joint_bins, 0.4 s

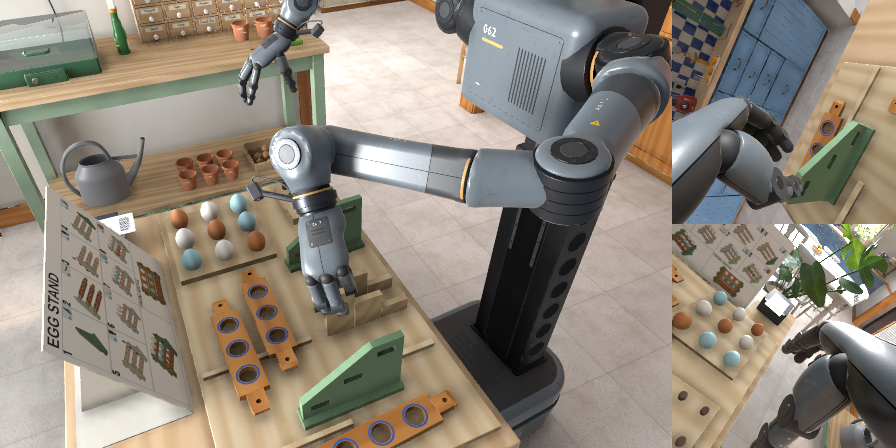R joints 6 138 -41 118 -29 13 154, 470 -415 288, 0 0 -100, 100 0 0, 96, tips 17 -13 122, 29 106 123, 6 107 125, -18 107 121. L joints 72 45 -71 87 61 -115 112, 614 209 246, -28 6 -96, -40 -91 6, 28, tips 17 -25 124, 26 -69 124, 6 -69 125, -13 -40 67. Torso joints 740. Base. Camera 840 681 812, -34 -69 -63, -89 45 -2

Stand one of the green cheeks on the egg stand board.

126 127 129 128 127 127 128 255 128 128 128 128 128 128 128 128 128 128 128 128 138 116 101 84 157 131 153 74 128 128 128 128 128 128 128 128 128 128 128 128 130 128 128 128
